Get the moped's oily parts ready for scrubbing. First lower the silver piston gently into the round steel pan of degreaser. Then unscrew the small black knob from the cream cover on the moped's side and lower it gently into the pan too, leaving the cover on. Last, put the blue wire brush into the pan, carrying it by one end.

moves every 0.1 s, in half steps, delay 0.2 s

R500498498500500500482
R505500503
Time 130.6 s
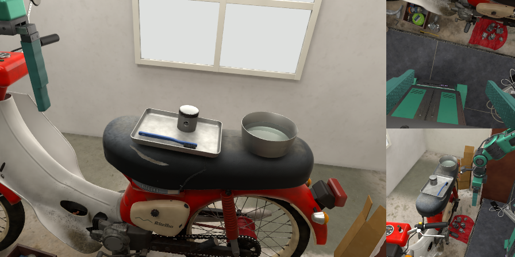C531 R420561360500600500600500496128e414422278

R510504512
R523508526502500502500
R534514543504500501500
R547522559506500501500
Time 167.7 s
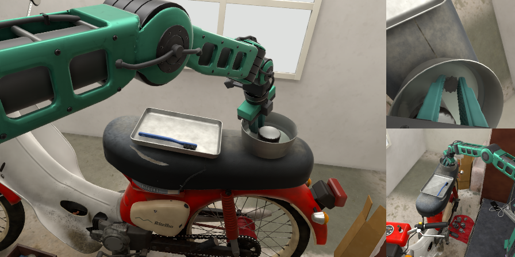C531 R559625449524590536562457566023e484523344

hold
hold
hold
hold
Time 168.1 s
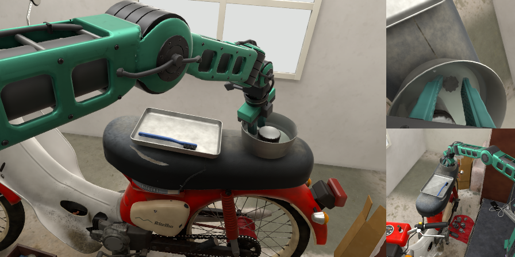C531 R560626449524590536562457566035e484527344

hold
hold
R495486493
R494474489
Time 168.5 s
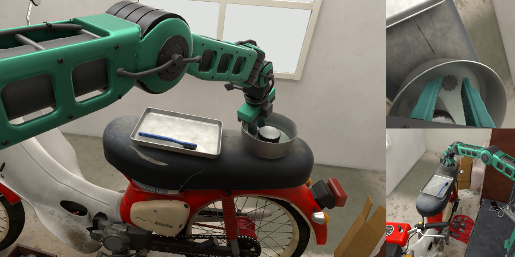C531 R560626449524590536562457566035e484526344

R492460487
R491454485
R491446485502502500500
R493444483502506502500
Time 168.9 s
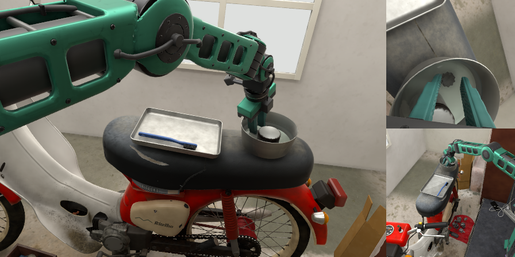C531 R559621448524590536561457566035e484520344

R491438483503516504500
R489434482505528505500
R478430481509542506500e480462502
R466436480510554508500
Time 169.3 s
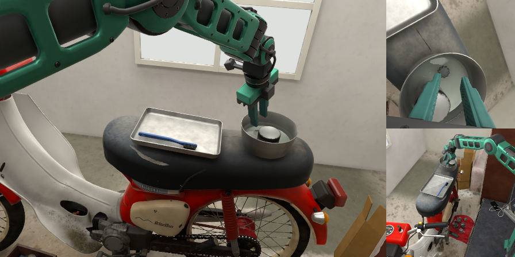C531 R557608446526589536568456559035e482506341

R446458481510558510500
R428482486512560510500
R419496488512562510500
R413504491510560510500
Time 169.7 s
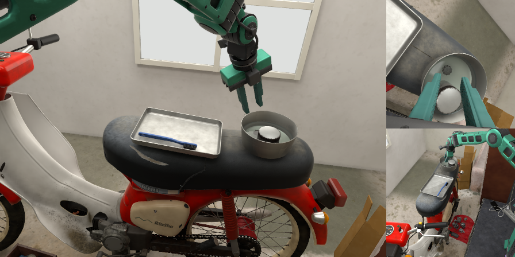C531 R548598442534589532587458524035e477490339

R409508492510560510500
R409508492512560510500
R409506490512562512500
R413508489510560510500
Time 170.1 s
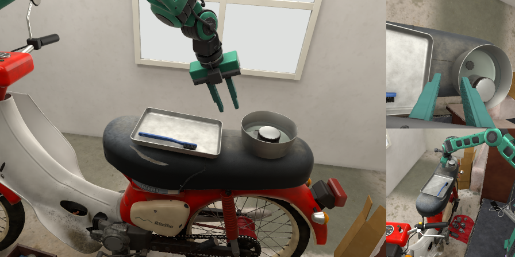C531 R529599441540589523591465479035e469484341

R409510492510560510500e458550548
R409510490512560510500e459552546
R409508490512562510500e457552546
R407508490510560512500
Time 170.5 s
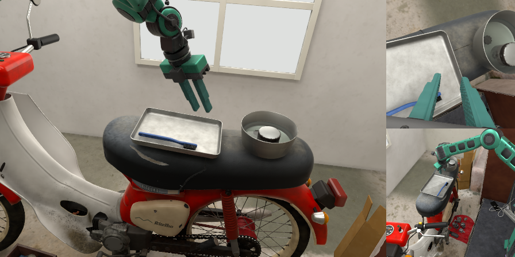C531 R509601440541590513575475438035e461485346

R407510490510560512500
R409508490512560510500
R407510490512560510500
R409508490510560510500
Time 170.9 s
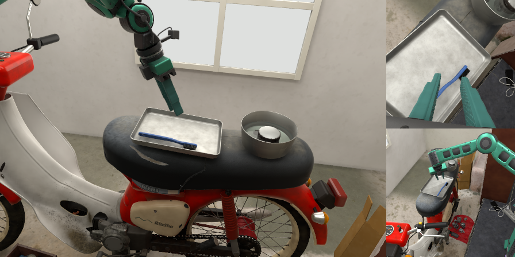C531 R489603438537593503541487410035e454489351

R421508492510552508500
R432508492508544509500
R454502492505532507500
R470502493503518504500e467532522
